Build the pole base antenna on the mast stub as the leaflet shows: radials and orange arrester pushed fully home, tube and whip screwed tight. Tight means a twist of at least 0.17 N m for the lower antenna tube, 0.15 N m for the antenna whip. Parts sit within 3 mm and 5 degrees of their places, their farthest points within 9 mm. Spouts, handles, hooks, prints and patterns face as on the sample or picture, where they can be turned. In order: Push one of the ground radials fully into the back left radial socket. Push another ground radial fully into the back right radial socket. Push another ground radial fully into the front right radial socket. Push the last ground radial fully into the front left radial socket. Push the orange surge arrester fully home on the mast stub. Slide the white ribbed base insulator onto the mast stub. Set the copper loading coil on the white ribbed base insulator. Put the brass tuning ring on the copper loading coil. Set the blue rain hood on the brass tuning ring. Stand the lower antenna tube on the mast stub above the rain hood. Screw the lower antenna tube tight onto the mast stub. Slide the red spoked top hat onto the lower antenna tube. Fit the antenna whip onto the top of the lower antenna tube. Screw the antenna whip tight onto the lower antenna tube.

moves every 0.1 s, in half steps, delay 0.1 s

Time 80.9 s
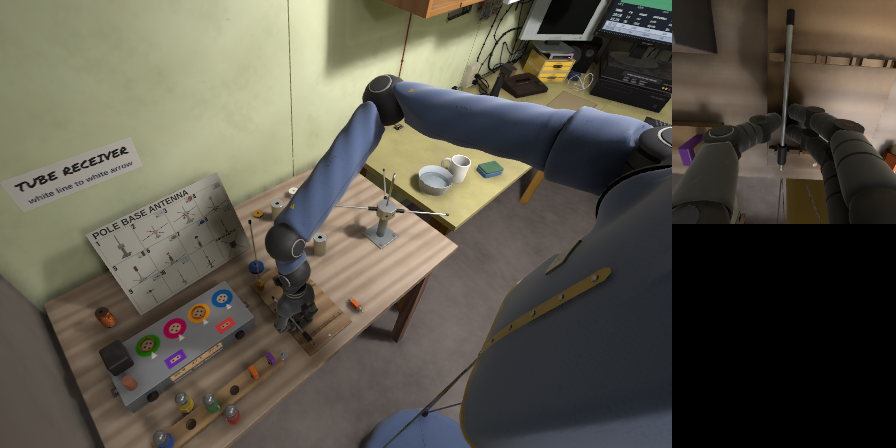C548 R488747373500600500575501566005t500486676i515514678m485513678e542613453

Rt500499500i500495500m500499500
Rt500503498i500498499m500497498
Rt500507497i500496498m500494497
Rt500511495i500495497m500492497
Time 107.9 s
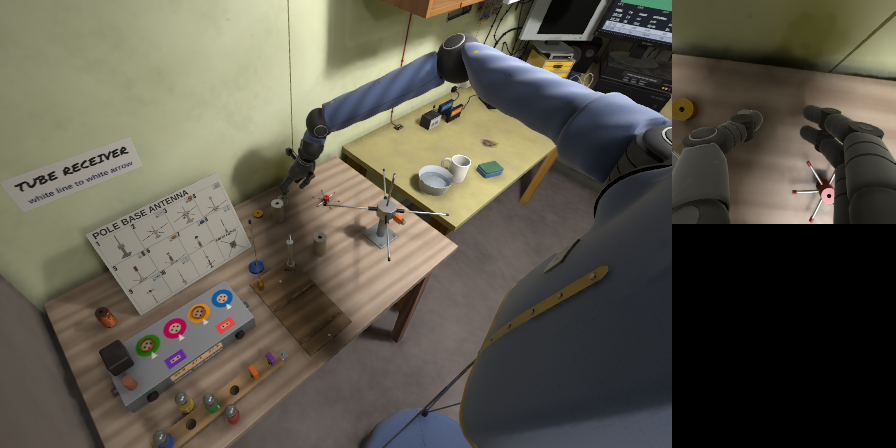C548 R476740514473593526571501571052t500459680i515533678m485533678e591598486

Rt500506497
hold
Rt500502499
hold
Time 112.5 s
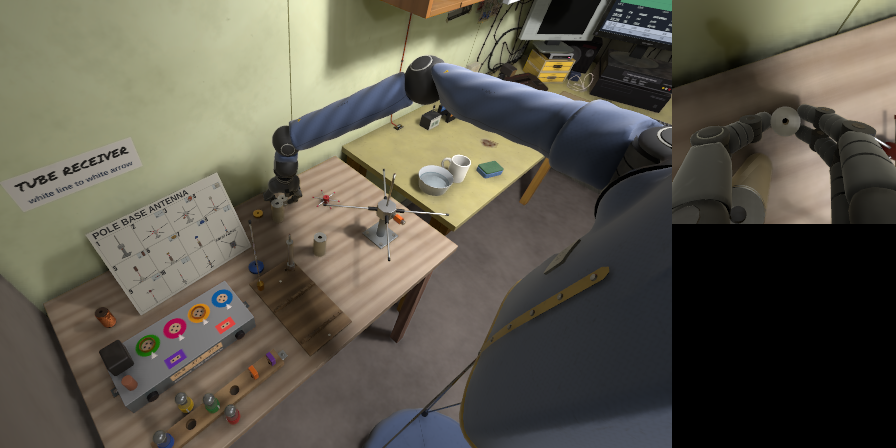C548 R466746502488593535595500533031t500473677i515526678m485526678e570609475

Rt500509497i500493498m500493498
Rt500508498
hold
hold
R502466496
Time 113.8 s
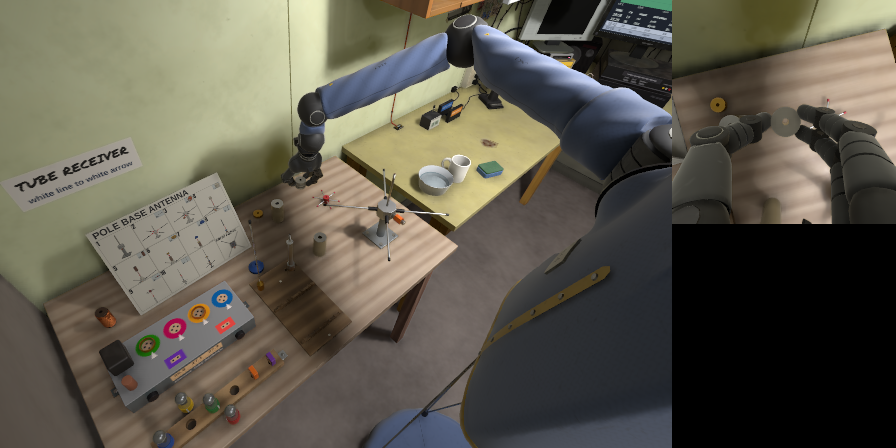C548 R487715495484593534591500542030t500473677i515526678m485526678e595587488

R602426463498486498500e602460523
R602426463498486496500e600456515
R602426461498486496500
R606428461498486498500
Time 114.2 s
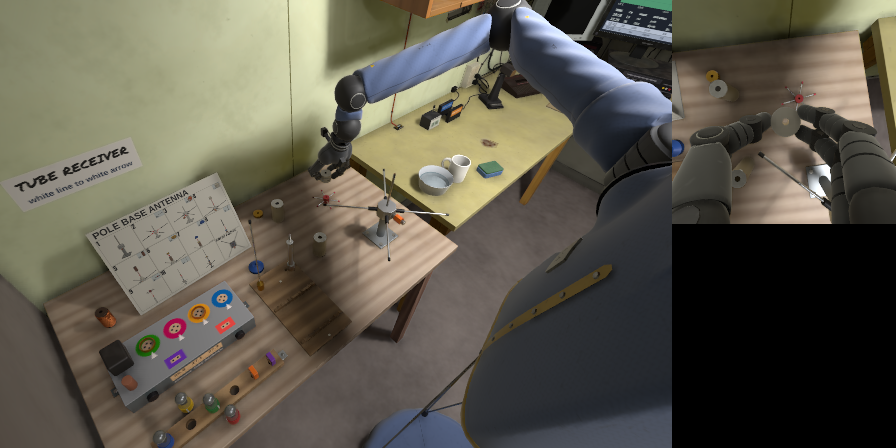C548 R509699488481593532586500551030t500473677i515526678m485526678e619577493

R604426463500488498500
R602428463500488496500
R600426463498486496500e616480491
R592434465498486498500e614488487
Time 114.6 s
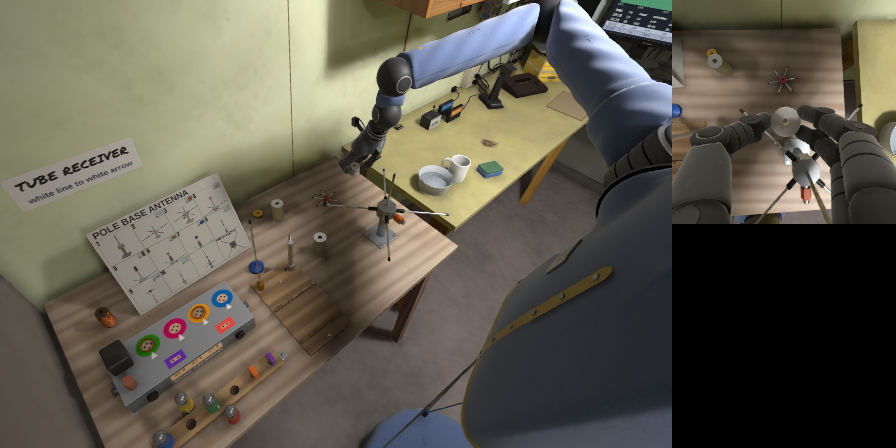C548 R532684480478593530580499560030t500473677i515526678m485526678e645572493

R580442469500488498500e602496485
R564456477500492498500e578500485
R546466482500494498500
R522480490
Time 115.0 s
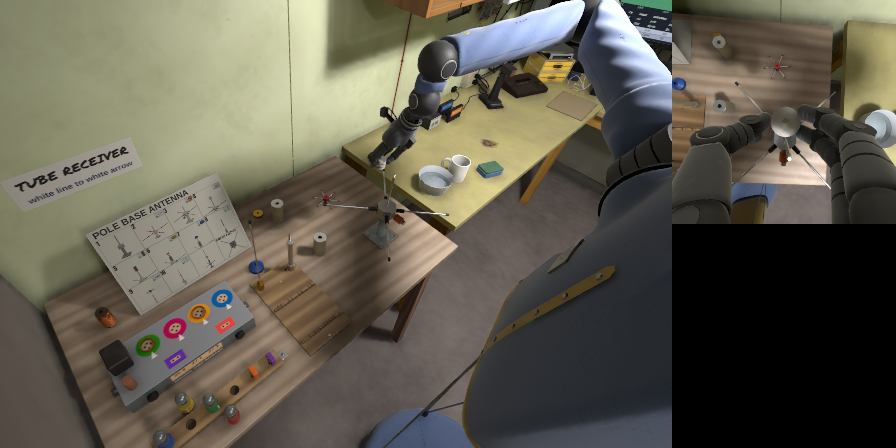C548 R550672474476593528575499567030t500473677i515526678m485526678e666570490

R506494494
hold
hold
hold
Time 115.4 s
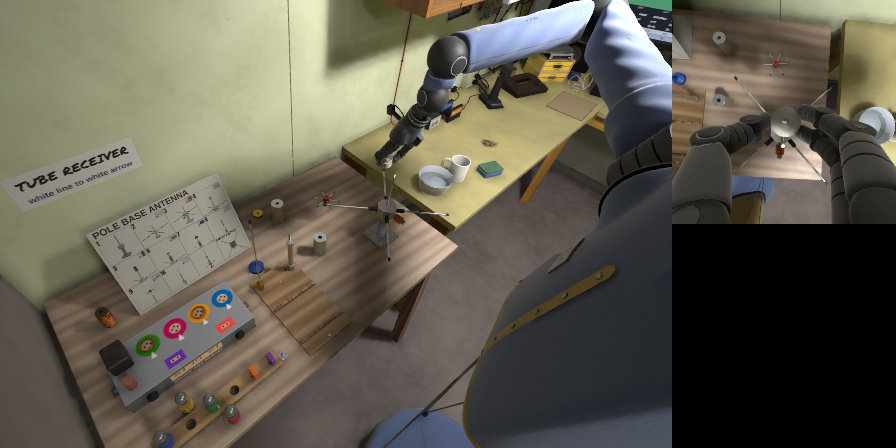C548 R553670473476593528574499568030t500473677i515526678m485526678e669570490

hold
R502494496
R502494496
hold
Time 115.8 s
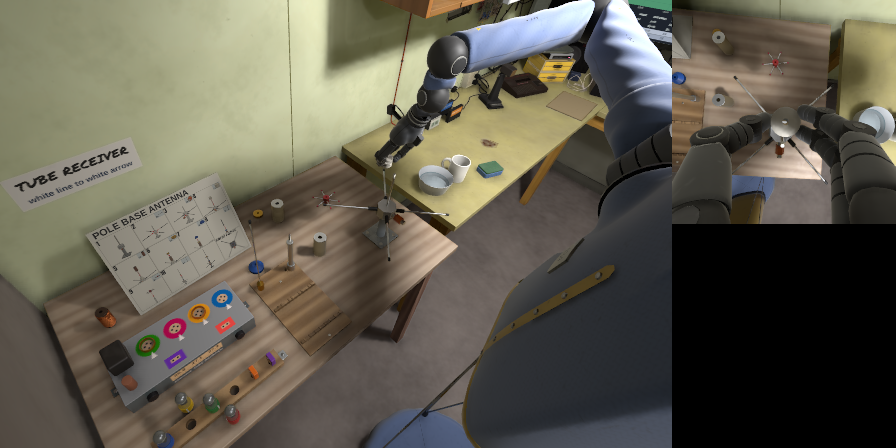C548 R553670473476593528574499567030t500473677i515526678m485526678e670570490

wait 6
R500498496
hold
hold
hold
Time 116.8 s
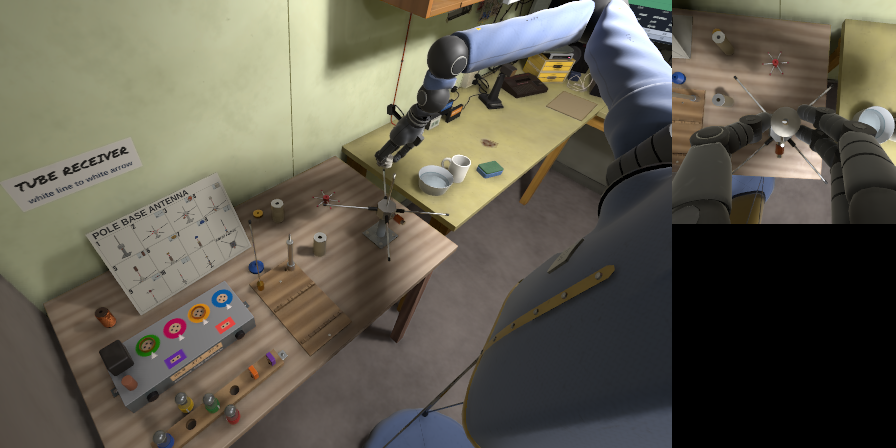C548 R553670473476593528574499568030t500473677i515526678m485526678e670570490

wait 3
R508496484
R518498472
R526498466500500502500
R528498464
R522502472500500502500
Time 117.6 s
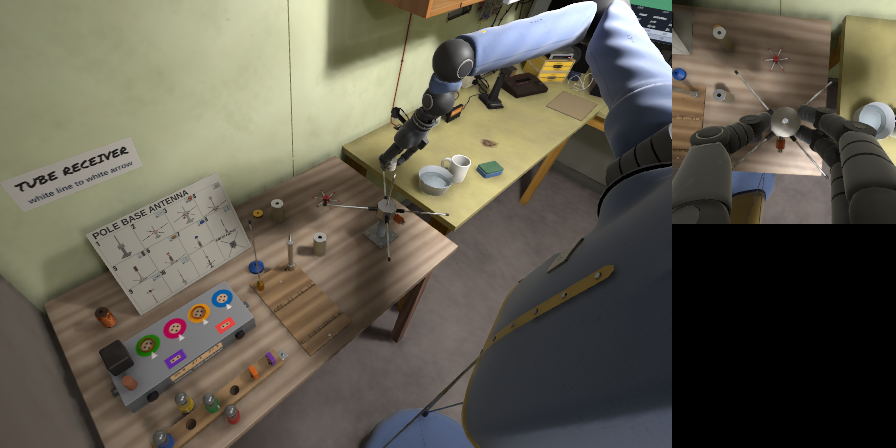C548 R557670469476593528574499568030t500473677i515526678m485526678e672571489

R512506480
R504504490
hold
hold
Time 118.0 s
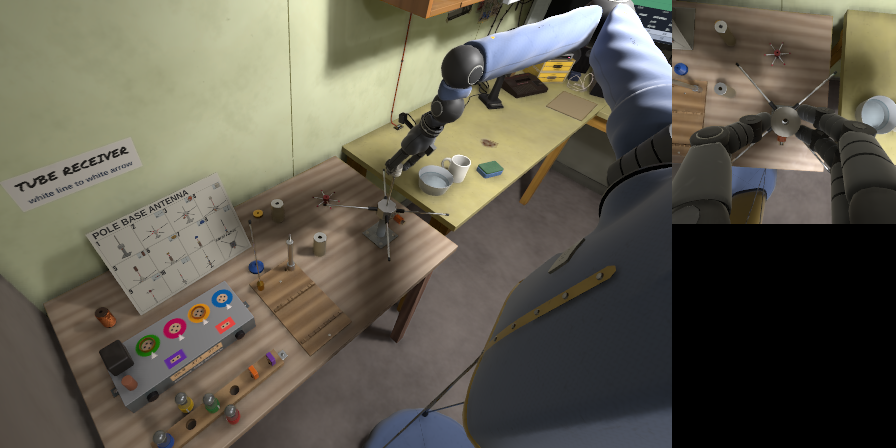C548 R560672465475593528574500568030t500473677i515526678m485526678e674572489

hold
hold
R502500496
R502504496
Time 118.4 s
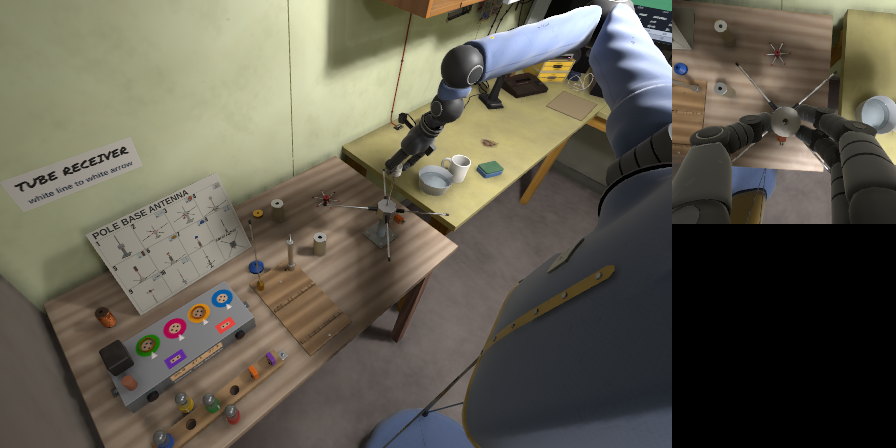C548 R560672465475593528574500568030t500473677i515526678m485526678e674572489

R502506496
R500504496
R500504496
R500502496
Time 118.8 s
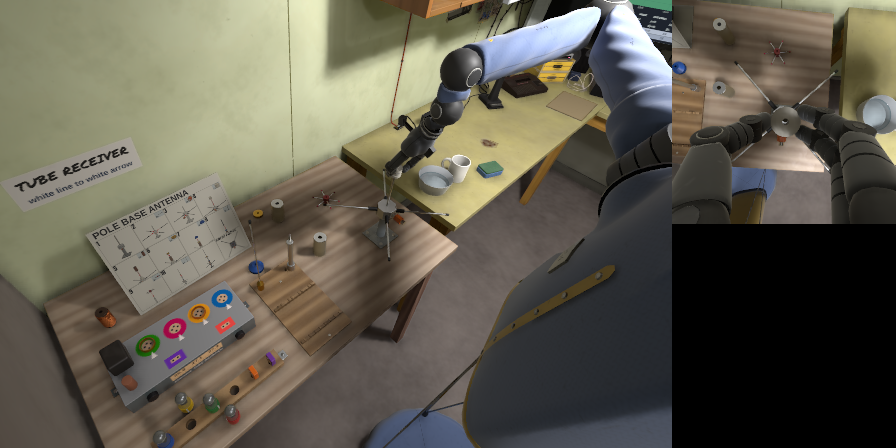C548 R560673465475593528574500568030t500473677i515526678m485526678e674573489

R500500496
hold
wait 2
R500512496
R502530496
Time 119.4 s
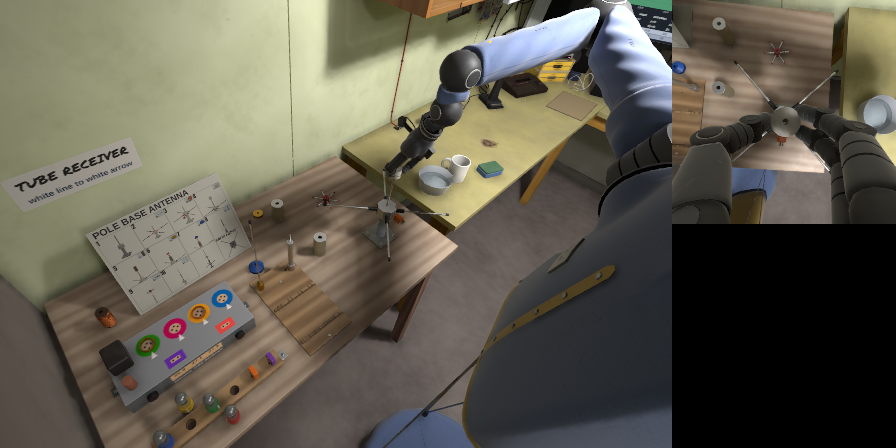C548 R560674465475593528574500568030t500473677i515526678m485526678e674573489

R502548496e502516500
R500558496
R500562496
R502564496
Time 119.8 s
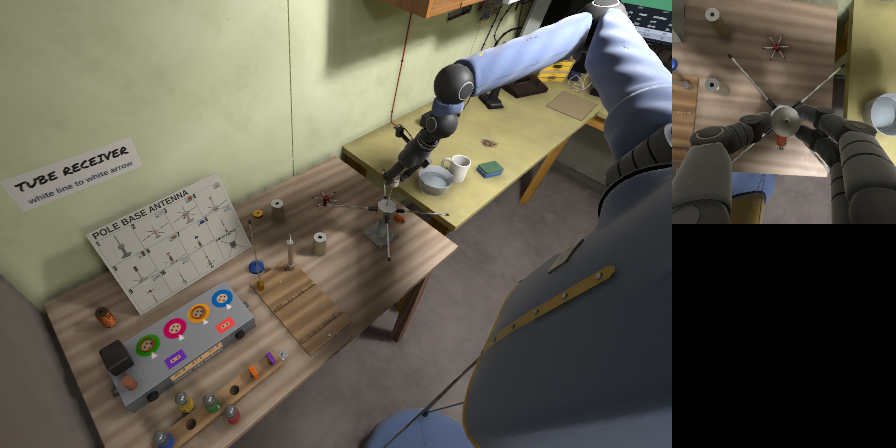C548 R560684465475593528574499567030t500473676i515526678m485526678e672576490

R502562496
R502560494
R502554496e504520500
R502546496
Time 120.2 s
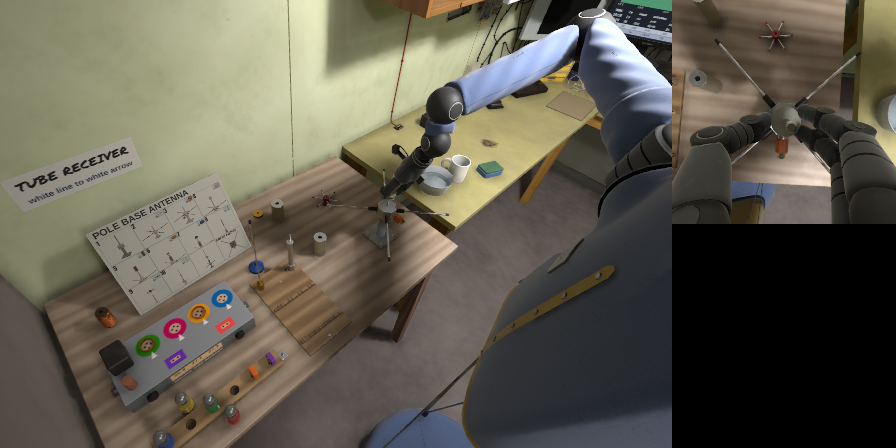C548 R560699465475593528574500568030t500473676i515526678m485526678e670582490

R502534494
R502524496
R502510496
hold
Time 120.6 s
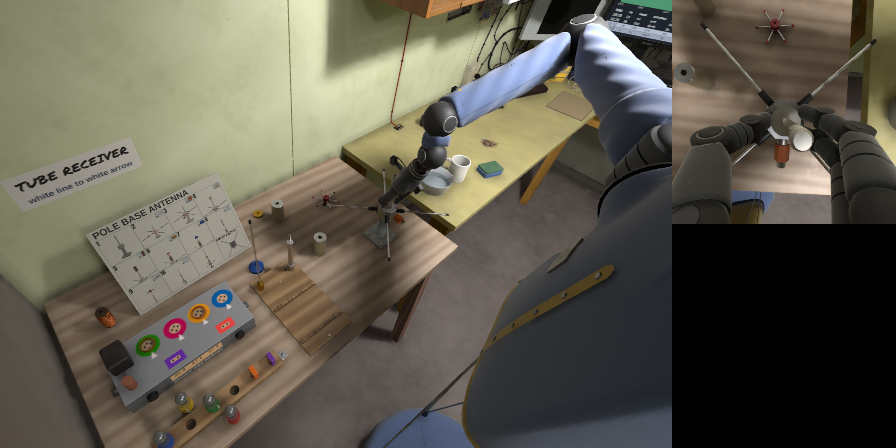C548 R560707465475593528574500567030t500473677i515526678m485526678e668585491

hold
Rt500507498i500495499m500496499
R500500496t500502500i500498500m500499500
Rt500499500i500501500m500501500
Rt500498500i500502500m500502500
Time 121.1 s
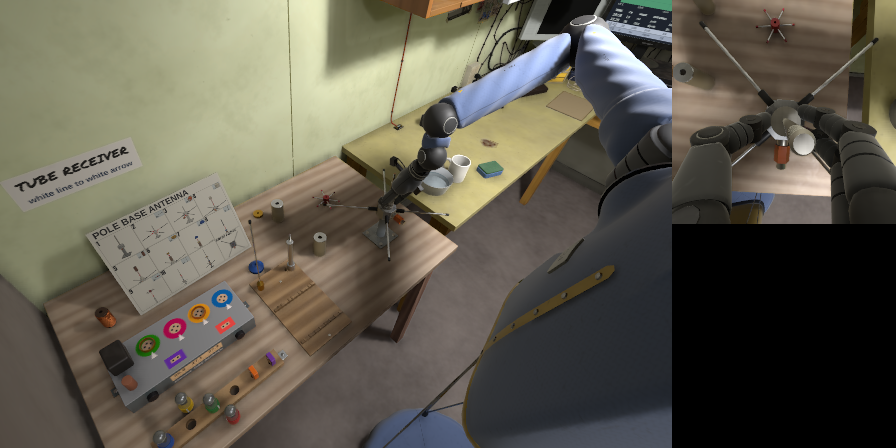C548 R560708465475593528574500568030t500473677i515526678m485526678e669585491

Rt500497500i500503500m500503500
R500492496t500496500i500504500m500505500
R500466496t500495500m500506500
R500434496t500497500m500504500
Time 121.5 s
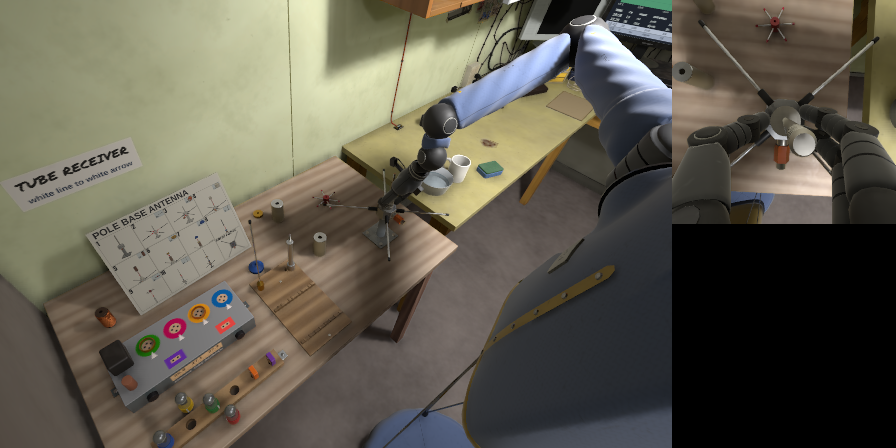C548 R560708465475593528574500568037t500470677i515530678m485529678e669585491

R498402496m500501500e520464496
R498382496e518454494
R496368496e520454492
R490372494e510456494
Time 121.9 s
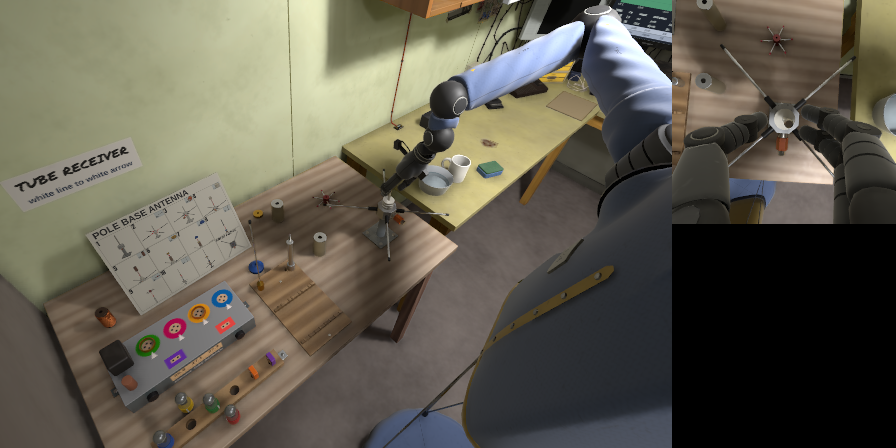C548 R560689465474593528574500568043t500467677i515532678m485532678e672578490

R464382486500504498500e466446504
R436402477500506498500e420440511
R412442469500506498500e382448513
R398480463500506498500e366460513
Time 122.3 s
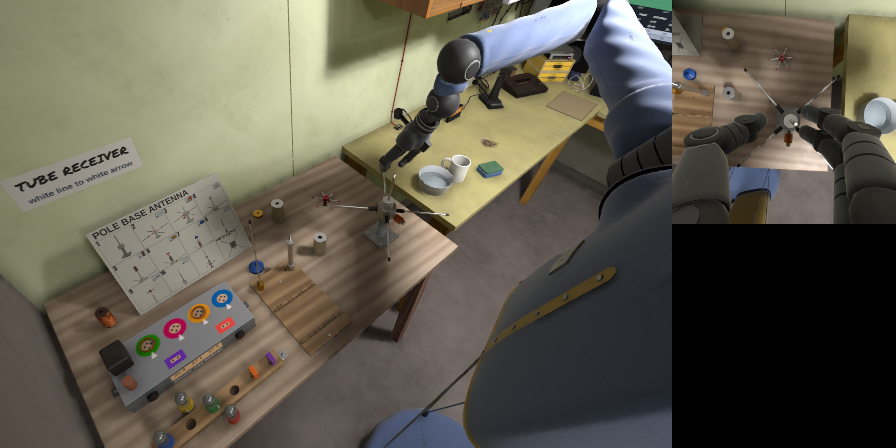C548 R553665462475593528575500566043t500467677i515532678m485532678e665566490

R396508459500508498500e356474507
R396514459502508500500e360486501
R392518455502508502500e358492493
R388522455500508502500e362498485
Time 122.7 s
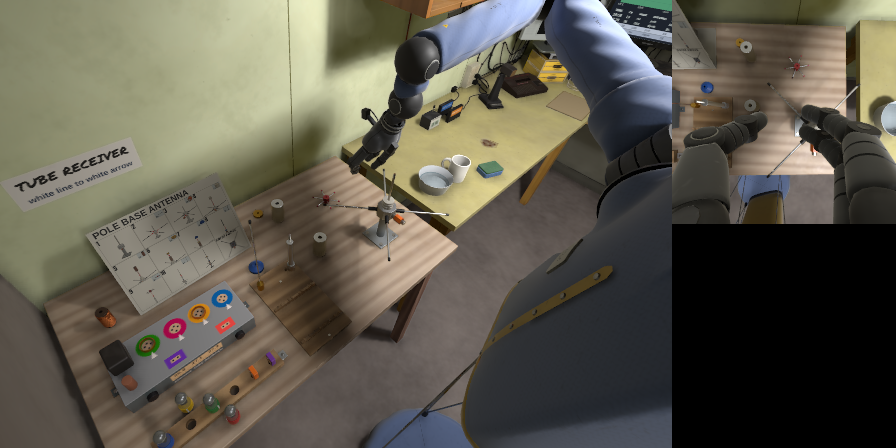C548 R530665455478593529579499562043t500467677i515532678m485532678e631558492

R382522453500508502500e360502477
R382522453500508502500e364508469
R382522453500508502500e370512463
R382522455500508502500
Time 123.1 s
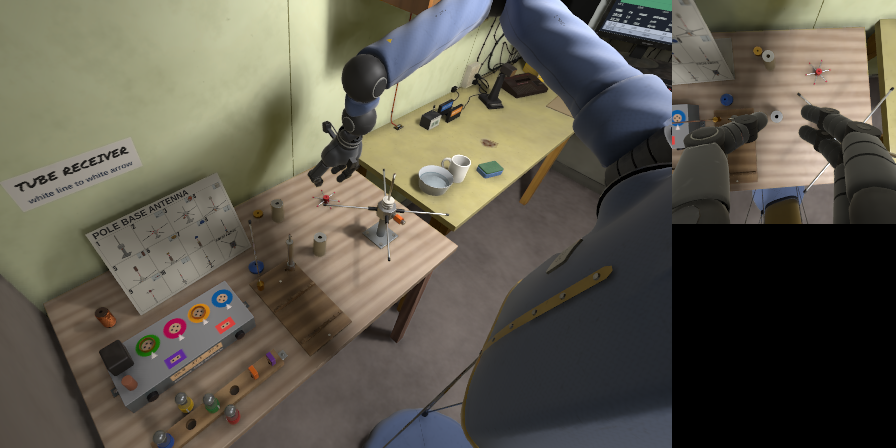C548 R505670445480593531583499556043t500467677i515532678m485532678e598557486

R382522455500508502500
R382522455502508502500
R382522455502508502500e390522443
R382522455500508502500e395522437
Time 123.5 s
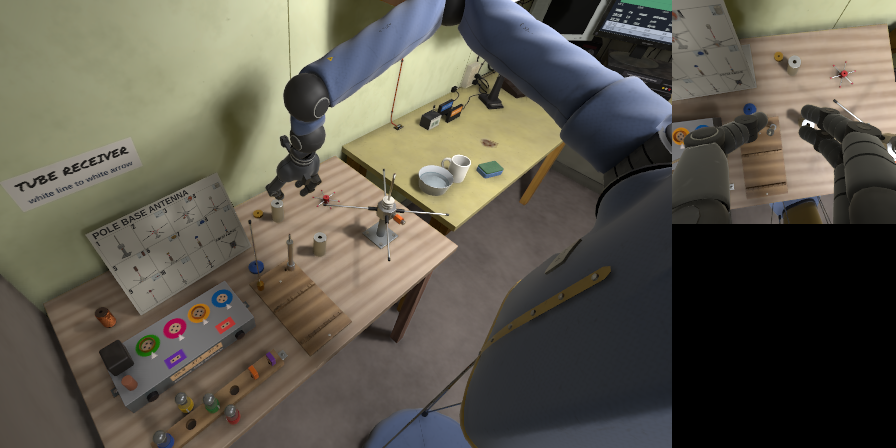C548 R482675437482593532586499551043t500467677i515532678m485532678e569561474

R382520457500508502500
R384522457502508502500
R390522459502508502500e407516421
R398518461502506504500e415474411
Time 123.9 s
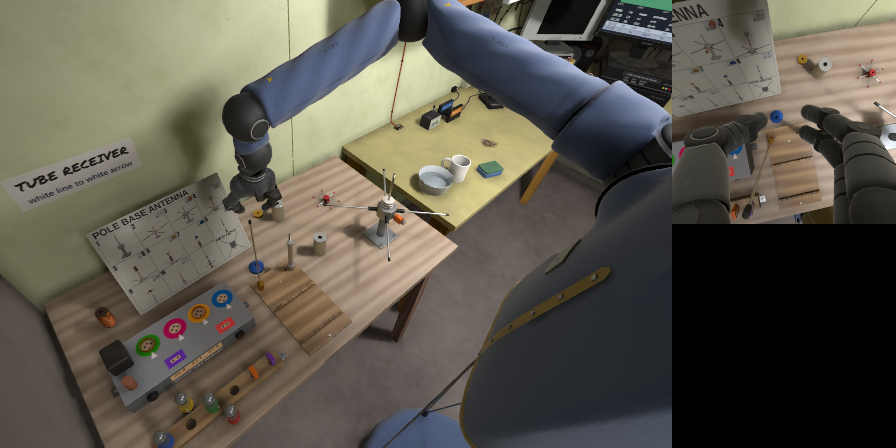C548 R456681428485593533589499545043t500467677i515532678m485532678e546566458

R414514467502506504500e427464413
R436506475e449488438
R458504486500502502500
R482500496
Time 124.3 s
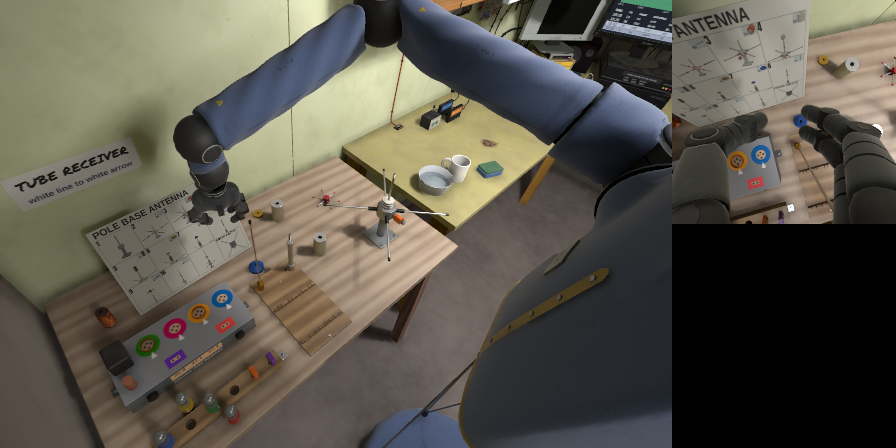C548 R433686419486593535592499540043t500467677i515532678m485532678e529561440

hold
hold
hold
B501502500
